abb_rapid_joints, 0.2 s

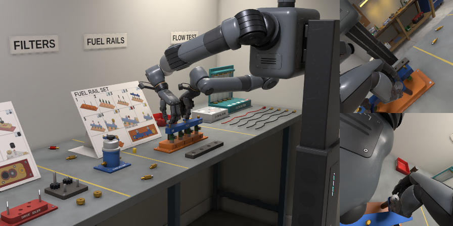R joints 31 24 -62 100 2 -97 98, 528 -50 121, 0 0 -100, 85 -53 0, 19, tips 16 28 123, 25 63 125, 6 62 124, -14 43 56. L joints 65 22 -70 60 97 -105 -136, 528 79 122, -1 -2 -100, 100 -10 -1, 18, tips 16 -29 124, 25 -64 125, 6 -62 125, -13 -42 57. Torso joints 827. Base. Camera -552 1517 544, 59 -78 -21, -80 -60 0
T_ROB_R: MoveAbsJ [31.2,24.1,-61.8,99.8,1.9,-97.1,97.6], vmax, fine, tool0;
T_ROB_R: g_MoveTo 18.6;
T_ROB_R: Set_thumb [16.1,27.7,123.1];
T_ROB_R: Set_index [25.0,63.2,124.5];
T_ROB_R: Set_middle [5.6,62.3,124.4];
T_ROB_R: Set_ring [-13.5,42.7,56.4];
T_ROB_L: MoveAbsJ [64.8,21.9,-69.9,60.1,97.1,-105.1,-135.6], vmax, fine, tool0;
T_ROB_L: g_MoveTo 18.1;
T_ROB_L: Set_thumb [15.8,-28.6,123.6];
T_ROB_L: Set_index [25.1,-64.5,124.6];
T_ROB_L: Set_middle [5.6,-61.9,124.7];
T_ROB_L: Set_ring [-13.5,-41.9,56.9];
Set_torso [826.5];
Set_base [0.0,0.0,0.0];

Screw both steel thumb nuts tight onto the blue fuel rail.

T_ROB_R: MoveAbsJ [31.4,19.6,-60.4,95.9,0.4,-103.3,103.5], vmax, fine, tool0;
T_ROB_R: g_MoveTo 5.0;
T_ROB_R: Set_thumb [17.1,29.1,123.1];
T_ROB_R: Set_ring [-13.4,42.7,56.3];
T_ROB_L: MoveAbsJ [65.8,20.8,-72.1,61.0,94.2,-107.2,-142.3], vmax, fine, tool0;
T_ROB_L: g_MoveTo 4.6;
T_ROB_L: Set_thumb [15.8,-29.1,123.6];
T_ROB_L: Set_index [25.1,-64.6,124.6];
T_ROB_L: Set_middle [5.6,-62.0,124.7];
T_ROB_L: Set_ring [-13.4,-42.4,56.9];
Set_base [0.1,0.0,0.0];
